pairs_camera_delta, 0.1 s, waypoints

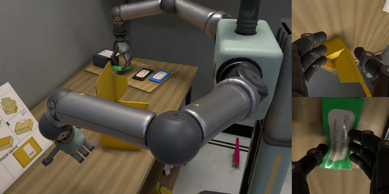R -137 -187 1665, 2 84 54, 93 19 -32, 33, tips 0 -30 145, 23 21 146, 0 21 147, -23 22 147. L -222 157 929, 1 38 92, -77 -58 25, 45, tips 0 32 145, 23 -30 147, 0 -30 147, -23 -30 147. Base. Camera 799, -2 -84 -54

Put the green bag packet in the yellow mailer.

R: position x=+19 y=-39 z=-80 rotation rx=+4.7 ry=-3.5 rz=+5.4 grip=+6 thumb thumb_x=+0 thumb_y=+0 thumb_z=+0 index index_x=+0 index_y=+8 index_z=+0 middle middle_x=+0 middle_y=+8 middle_z=+0 ring ring_x=+0 ring_y=+7 ring_z=+0 | L: position x=+1 y=-1 z=+0 rotation rx=+0.1 ry=+0.0 rz=+0.0 grip=-1 thumb thumb_x=+0 thumb_y=+0 thumb_z=+0 index index_x=+0 index_y=+1 index_z=+0 middle middle_x=+0 middle_y=+0 middle_z=+0 ring ring_x=+0 ring_y=+1 ring_z=+0 | base forward=-1 left=+0 turn_left=+0.0
